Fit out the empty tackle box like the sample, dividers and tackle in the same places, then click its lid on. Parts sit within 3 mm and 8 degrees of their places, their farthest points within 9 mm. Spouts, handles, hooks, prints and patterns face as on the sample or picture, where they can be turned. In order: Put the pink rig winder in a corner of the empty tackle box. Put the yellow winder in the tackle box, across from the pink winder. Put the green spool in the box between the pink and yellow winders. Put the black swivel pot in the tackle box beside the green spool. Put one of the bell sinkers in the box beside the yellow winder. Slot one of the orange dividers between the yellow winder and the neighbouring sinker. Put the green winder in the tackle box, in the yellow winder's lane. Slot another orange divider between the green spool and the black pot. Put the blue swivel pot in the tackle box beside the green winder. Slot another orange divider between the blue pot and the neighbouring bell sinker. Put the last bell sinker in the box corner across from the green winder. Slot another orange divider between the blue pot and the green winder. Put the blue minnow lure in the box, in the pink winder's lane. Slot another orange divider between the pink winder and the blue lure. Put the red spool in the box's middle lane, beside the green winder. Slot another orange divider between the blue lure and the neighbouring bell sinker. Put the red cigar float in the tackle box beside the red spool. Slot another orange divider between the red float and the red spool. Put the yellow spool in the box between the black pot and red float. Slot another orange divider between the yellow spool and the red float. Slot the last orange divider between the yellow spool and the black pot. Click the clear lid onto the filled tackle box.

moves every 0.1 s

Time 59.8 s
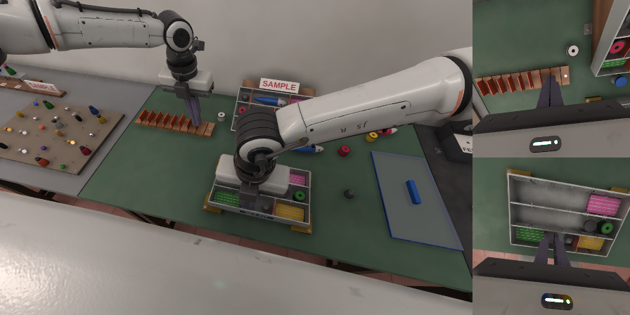C556 R503616297500600500597500477012e574523294 L465613364500600500597500477000e407526319

R502473500 L501485499
R512467504 L507477494
R524465509500500500534e525478487 L515474488e504484499
R537473514 L526480477e509484501
R546483517 L535487468
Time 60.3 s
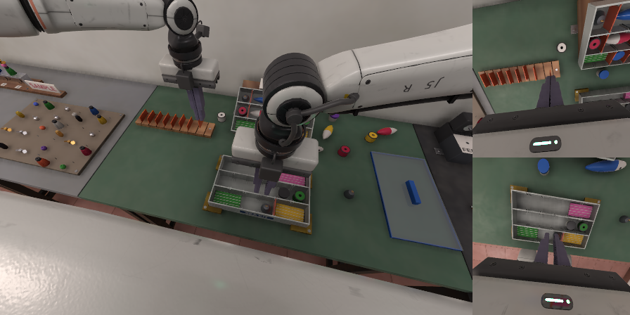C556 R513600301499600500597501477012e585513288 L472602358500600500597500477000e409520319

R550492518 L540494464
R551496519 L541497464
R551499519 L541500464e527494506
R550500519 L541500464e531495506
R551501519 L541500463e532496505
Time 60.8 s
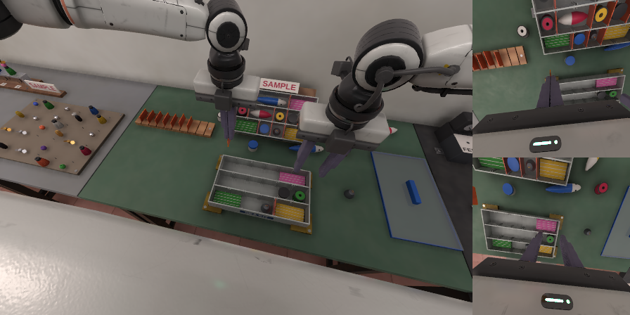C556 R542597311499600500597501477046e606515274 L494600338500600501597500477000e422516322

R550501518500500499500 L540500463e535495503
R546501517 L540500464
R541501515 L541500464
R529505511 L541500464
R516508507e503502497 L540500464
